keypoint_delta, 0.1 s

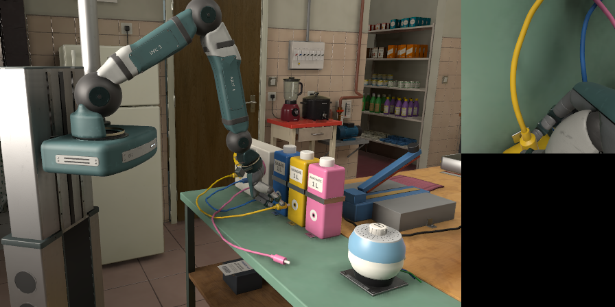R 152 419 1149, 79 54 -27, -27 71 65, 4, tips 16 33 124, 16 60 125, 6 45 63. Base. Camera 488, 0 22 98, 100 -1 0

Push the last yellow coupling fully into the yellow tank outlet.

R504502500502502509503496502t503525490i505476489m500500500 B500500500
